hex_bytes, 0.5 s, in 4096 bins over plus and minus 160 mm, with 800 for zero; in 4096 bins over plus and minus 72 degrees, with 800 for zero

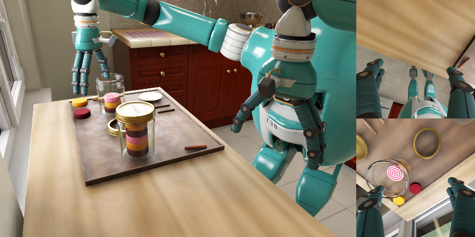R -233 234 699, 0 100 0, -23 0 -97, 126, tips 0 -75 146, 12 74 147, -12 74 146. L 171 233 387, 0 100 0, -71 0 71, 126, tips 0 75 145, 12 -74 147, -12 -74 147. Base. Camera 363, 1 45 89, 100 -2 0

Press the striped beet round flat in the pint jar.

7E07DC9FF800800800000800800800800800800800800800800800800800800800000800800800800800800800800800800800800
